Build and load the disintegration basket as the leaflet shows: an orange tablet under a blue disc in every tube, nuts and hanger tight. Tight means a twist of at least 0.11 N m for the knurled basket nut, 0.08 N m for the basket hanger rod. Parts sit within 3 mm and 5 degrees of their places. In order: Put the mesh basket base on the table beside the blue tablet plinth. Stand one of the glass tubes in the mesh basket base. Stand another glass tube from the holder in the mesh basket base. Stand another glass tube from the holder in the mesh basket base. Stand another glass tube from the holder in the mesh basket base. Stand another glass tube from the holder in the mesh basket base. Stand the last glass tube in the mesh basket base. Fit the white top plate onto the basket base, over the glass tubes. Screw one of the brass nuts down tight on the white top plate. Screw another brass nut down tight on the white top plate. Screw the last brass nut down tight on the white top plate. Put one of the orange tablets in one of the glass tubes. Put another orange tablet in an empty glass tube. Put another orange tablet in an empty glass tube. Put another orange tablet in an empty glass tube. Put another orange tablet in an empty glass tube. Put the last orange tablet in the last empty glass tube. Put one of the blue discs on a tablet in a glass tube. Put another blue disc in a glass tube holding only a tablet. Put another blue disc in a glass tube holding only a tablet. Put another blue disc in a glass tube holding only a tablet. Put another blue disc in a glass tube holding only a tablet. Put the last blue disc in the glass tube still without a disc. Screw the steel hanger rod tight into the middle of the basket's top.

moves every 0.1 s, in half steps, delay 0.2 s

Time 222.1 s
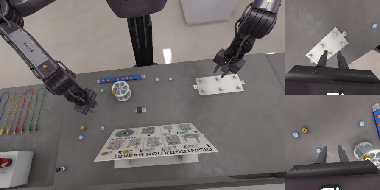C566 R418679305500600501529499596033e375576356 L580666343500600500426500567030e611568404

R429536436498422499500
R437532443497430501500
R455522459499450502500
R475512477499470502500e524520484
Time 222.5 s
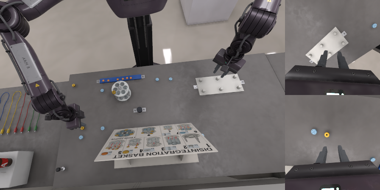C566 R402687290501600501469500595033e381578351 L580665343500600500426500567030e611569404

R489504491497484501500
hold
hold
hold
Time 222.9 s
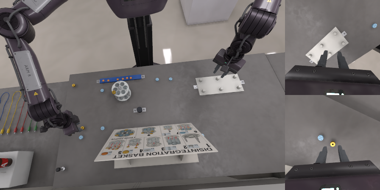C566 R396690285500600500450500587033e385581348 L580665343500600500426500567030e611569404

hold
hold
R501500503
R502500504
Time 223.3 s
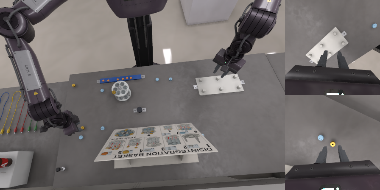C566 R397690285500600500450500587033e385581348 L580665343500600500426500567030e611569404

hold
hold
hold
R498508503
R495518504
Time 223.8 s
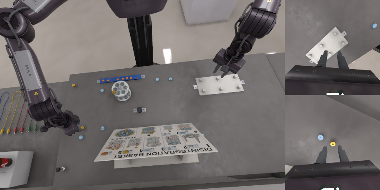C566 R397690285500600500450500587033e385581348 L580665343500600500426500567030e611569404

R495532504
R498540503
R501532503
R502520501500500500500
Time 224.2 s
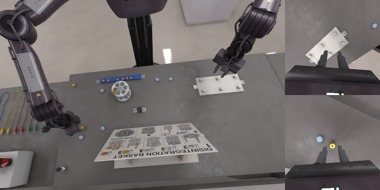C566 R396696285500600500450500587033e387585347 L580665343500600500426500567030e611569404

R501508503
hold
R498498503500500500482
hold
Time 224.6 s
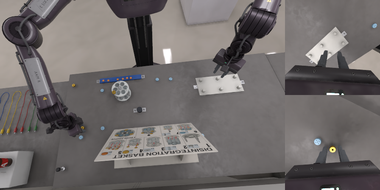C566 R396700285500600500450500587033e388587347 L580665343500600500426500567030e611569404

hold
R501498503
hold
hold
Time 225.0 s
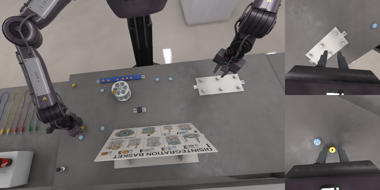C566 R396700285500600500450500587020e388587347 L580665343500600500426500567030e611569404

hold
R501498503500500500495
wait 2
R502482504
R506464509500492500500
R527446524500470500500
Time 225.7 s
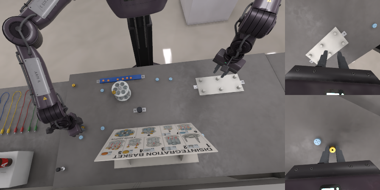C566 R396700285500600501450500587019e388587347 L580665343500600500426500567030e611569404

R553438543500446500500e469466518
R572446555500428500500e477468518
R580460560500418500500
R584468562500414500500
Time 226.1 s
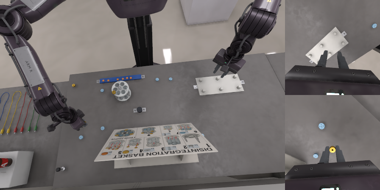C566 R407687293500600500421500562019e381578351 L580665343500600500426500567030e611568404

R584470562501414498500
R584470562501414498500
R582470564500414500500e520472487
R582470564500414500500e532470480
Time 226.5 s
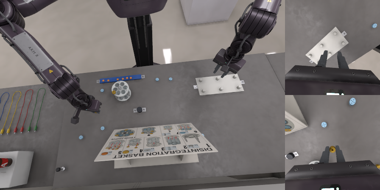C566 R426680307500600500400500499019e380572352 L580666343500600500426500567030e611568404

R585470564502414501500
R584470562502416501500
R582472561501416498500
R577480561501418498500
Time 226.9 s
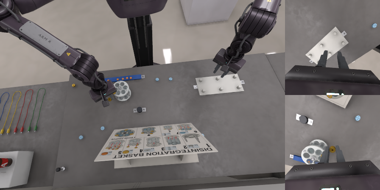C566 R445674320499600500422499437019e388566348 L580665343500600500426500567030e611569404

R569488556500428500500e555482473
R547502537500450500500e544492478
R527514522501472498500e530502486
R510512511e511506493
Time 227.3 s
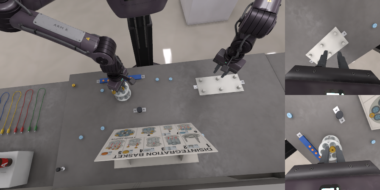C566 R460671331499600500465499406019e398563342 L580665343500600500426500567030e611569404

R498504503500498500500
hold
hold
R499498502
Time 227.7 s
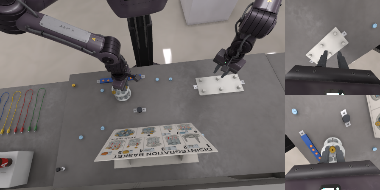C566 R461673333500600500470500405019e400563341 L580665343500600500426500567030e611568404

hold
R497498501
hold
hold
hold
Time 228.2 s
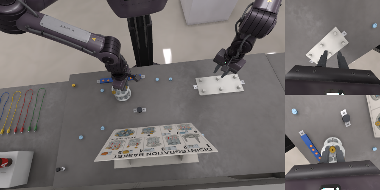C566 R461673332500600500470500405019e400563341 L580666343500600500426500567030e611568404

R497510501
R497520501
R499522502
R499516502e499522497
R499512502e494526498
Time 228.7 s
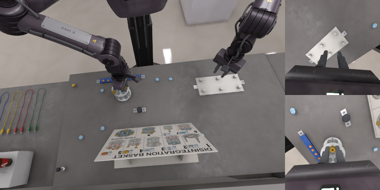C566 R461675332499600500470500405019e400565341 L580666343500600500426500567030e611568404

R498510503e491522499
hold
R496502502
hold
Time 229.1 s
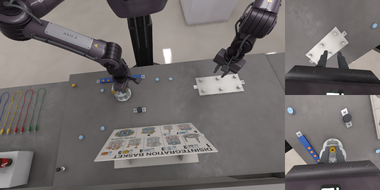C566 R461679332500600500470500405019e399570341 L580665343500600500426500567030e611568404

hold
R497500501498550499500
R497500501498600499500
R497500501500614500500
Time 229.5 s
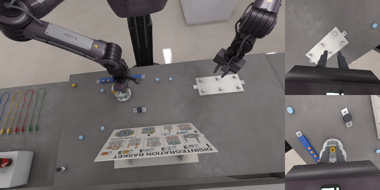C566 R461679332500600500465500406019e398571341 L580666343500600500426500567030e611568404

R497500501500614500500e494520501 Le497500493
R497500501500616500500
R496500502500616500500
R496500502500616500500e492518502
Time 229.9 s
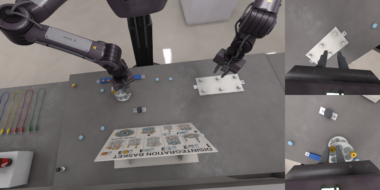C566 R461679332500600500405500467019e396576342 L580666343500600500426500567030e611568404

R496500502500616500500
R496500502500614500500
R498500503500614500500
R498500503500616500500e499516502
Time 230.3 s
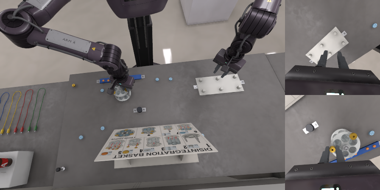C566 R461679332500600500416500554019e394581343 L580666343500600500426500567030e611569404

R498500503500616500500
R498500503500616500500
R498500503501616498500e503500499
R498500503501616498500
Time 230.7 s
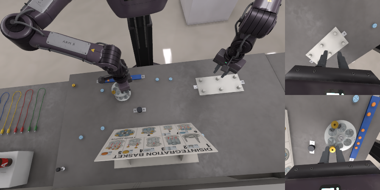C566 R461679332500600500478500598019e393583343 L580665343500600500426500567030e611568404

R498500503500616500500e500504500
R498500503500616500500e508490495
R498500503500612500500
R498500503500594500500
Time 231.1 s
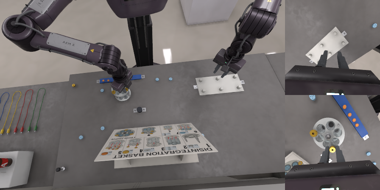C566 R461679332500600500571500570019e393583343 L580665343500600500426500567030e611568404

R498500503501572498510
R499500502501542498506e503502499
R499500502500514500500
hold
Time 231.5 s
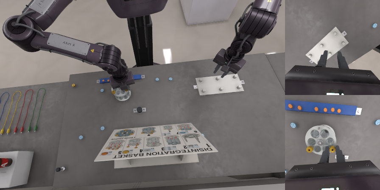C566 R461679332500600500599500517019e392585344 L580666343500600500426500567030e611568404

hold
R499498502
R499498502500492500500
R497498501500454500500
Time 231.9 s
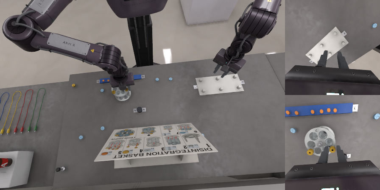C566 R461679333500600500599500511025e393585344 L580666343500600500426500567030e611568404

R497498501500412500500
R499498502500396500500e506482494
R499500502500394500500
R499498502498392499500
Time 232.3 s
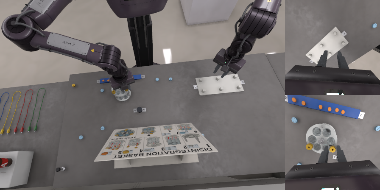C566 R461679332500600500590500544025e393584344 L580666343500600500426500567030e611568404

R499498502498392499500e505480496
R497500501500392500500
R497498501500392500500
R499498502500394500500e508480495
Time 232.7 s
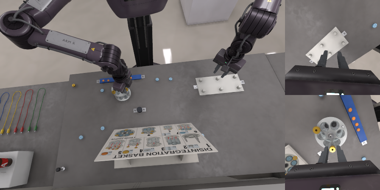C566 R461679332501600500528500596025e394580343 L580666343500600500426500567030e611569404

R498500503500394500500
R499500502498392499500
R499498502498392499500e512480496
R499498502500394500500
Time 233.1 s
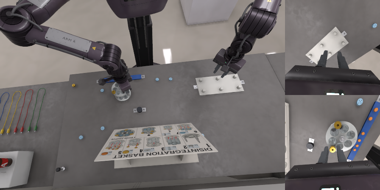C566 R461679332500600501448500585025e396576342 L580666343500600500426500567030e611569404

R498500503500392500500e515476495
R498500503498392499500
R497498501498394499500
R497498501500394500500e504498498
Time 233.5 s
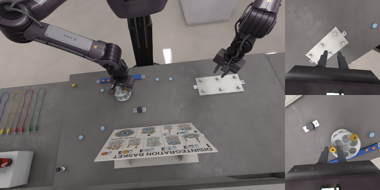C566 R461679332500600500400500508025e399570341 L580666343500600500426500567030e611569404

R499498502500392500500
R498500503500392500500e501506498
R499500502498394499500
R497500501498394499500e500500500
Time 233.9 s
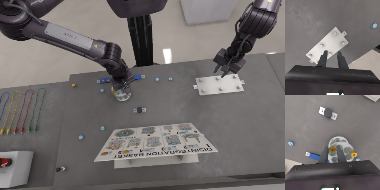C566 R461679332500600500427500432025e399569341 L580666343500600500426500567030e611568404

R497498501500392500500e503502499
R499498502500392500500
R499498502500392500500e501502498
R498498503500394500500
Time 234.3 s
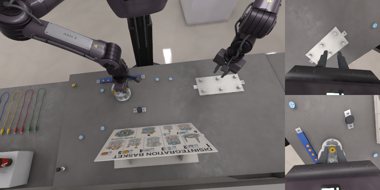C566 R461679332500600500501500400025e400568341 L580666343500600500426500567030e611569404

R496500502500396500491
R499500502500410500500
R499500502500432500500
R497498501500464500500
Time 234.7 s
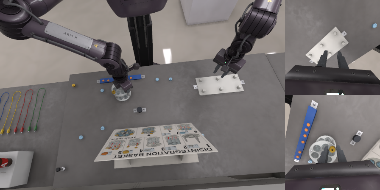C566 R461679332500600500567500425025e400567340 L580666343500600500426500567030e611568404

R496498502500488500500
hold
hold
R499498502500502500495
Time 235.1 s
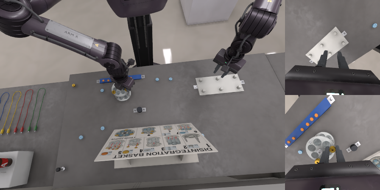C566 R461679332500600500587500451019e402565340 L580666343500600500426500567030e611568404

hold
hold
R498498503500550500500
R498498503500598500500
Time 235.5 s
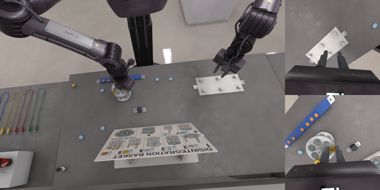C566 R461679332500600500587500450019e402565340 L580666343500600500426500567030e611568404

R497498501500612500500
R497498501500616500500e489522502
R498498503500616500500
R498498503500616500500
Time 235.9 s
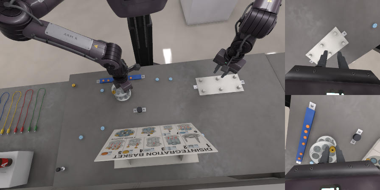C566 R461679332500600500534500406019e399571341 L580666343500600500426500567030e611568404

R498498503500616500500
R496498502500614500500e493518503 Le499500494
R497498501500614500500
R499498502500616500500
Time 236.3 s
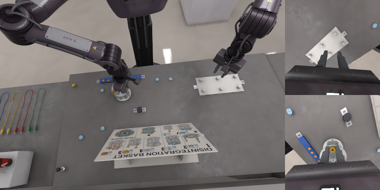C566 R461679332500600500447500415019e396576342 L580665343500600500426500567030e611568404

R499498502500616500500
R499498502500616500500e496518502
R499498502500616500500
R499498502500616500500
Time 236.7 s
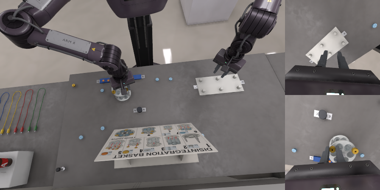C566 R461679332500600500403500476019e394580343 L580666343500600500426500567030e611568404

R499498502500614500500e496514502
R498498503500614500500
R499498502500616500500e504498498
R499498502500616500500
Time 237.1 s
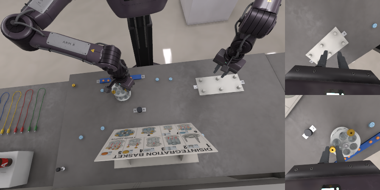C566 R461679332500600500428500569019e393584344 L580666343500600500426500567030e611568404

R499498502500614500500e500506500
R498498503500616500500e504496498
R498498503500616500500e505492496
R498498503501614498500
